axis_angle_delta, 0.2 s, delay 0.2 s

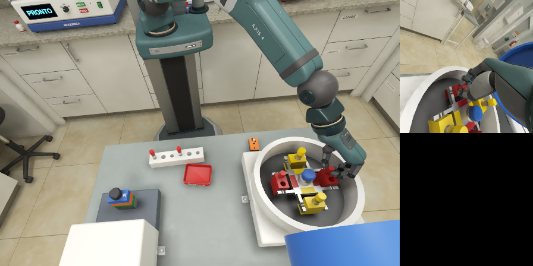R 708 406 163, 6 -2 -100, 82 57 4, 9, tips 15 33 125, 24 55 126, 7 59 126. Base. Camera 900 64 669, -60 2 -80, 15 99 -8

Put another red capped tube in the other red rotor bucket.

position: 0.0 -0.1 -0.1; rotation: 0.65 0.50 0.57 0.1; gripper: 2.7; thumb: 0.0 -0.7 -0.1; index: 0.0 1.2 -0.1; middle: 0.0 0.9 -0.1
base: 0.0 0.0 0.0
